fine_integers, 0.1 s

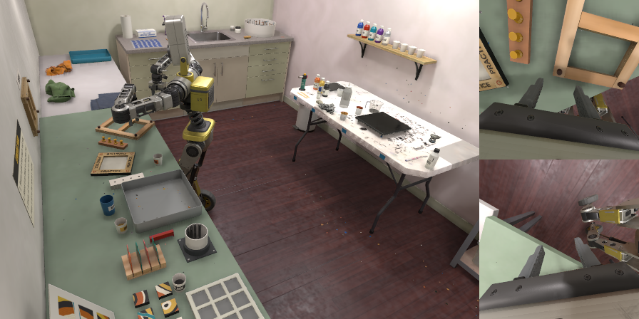R 309 -200 111, 0 1 -100, -99 12 0, 60. L 311 186 123, 0 0 -100, -12 -99 0, 60. Base. Camera -581 1846 1097, 11 -82 -56, -98 -18 6
30945,-20040,11101,-20752,23496,57,5968,31095,18576,12307,-31350,1893,-3,6003,0,0,0

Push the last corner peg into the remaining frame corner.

30980,-19998,11111,-20754,23491,52,5968,31095,18582,13128,-31336,1890,68,6003,2,-1,1
